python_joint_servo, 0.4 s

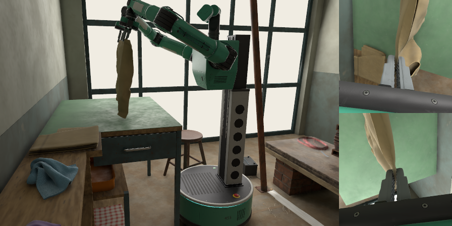R joints 114 44 -80 86 94 -103 -52, 652 -279 1281, 31 3 -95, 95 9 31, 5. L joints 117 14 -83 80 -84 102 -18, 619 5 1280, 31 3 -95, -95 -8 -31, 5. Torso joints 623. Base. Camera 642 1588 1225, -18 -95 -25, -98 18 1
right.servo_j([1.984, 0.761, -1.392, 1.493, 1.640, -1.799, -0.915])
right.gripper.move(0.005)
left.servo_j([2.046, 0.243, -1.449, 1.393, -1.459, 1.780, -0.323])
left.gripper.move(0.005)
torso.move(0.623)
base.move(0.000, 0.000, 0.000)

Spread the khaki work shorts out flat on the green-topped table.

right.servo_j([1.974, 0.768, -1.392, 1.509, 1.635, -1.792, -0.907])
right.gripper.move(0.007)
left.servo_j([2.037, 0.245, -1.452, 1.404, -1.466, 1.775, -0.317])
left.gripper.move(0.006)
torso.move(0.666)
